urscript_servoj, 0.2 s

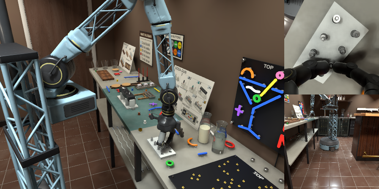R joints 39 44 -1 127 10 9 -63, 435 -319 925, 1 0 -100, 97 22 1, 5, tips 0 -16 157, 30 116 165, 0 12 159, -30 116 163. Torso joints 682. Base. Camera -242 -886 1554, 62 69 -37, 74 -67 0
servoj([0.6869, 0.7694, -0.0250, 2.2205, 0.1706, 0.1492, -1.0977])
rq_move(247)
set_thumb([0.000, -0.016, 0.157])
set_index([0.030, 0.116, 0.165])
set_middle([0.000, 0.012, 0.159])
set_ring([-0.030, 0.116, 0.163])
set_torso([0.682])
set_base([0.000, 0.000, 0.0000])

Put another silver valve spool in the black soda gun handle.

servoj([0.6870, 0.7706, -0.0249, 2.2202, 0.1707, 0.1486, -1.0978])
rq_move(255)
set_thumb([0.000, -0.014, 0.156])
set_index([0.030, 0.110, 0.169])
set_middle([0.000, 0.007, 0.157])
set_ring([-0.030, 0.108, 0.168])
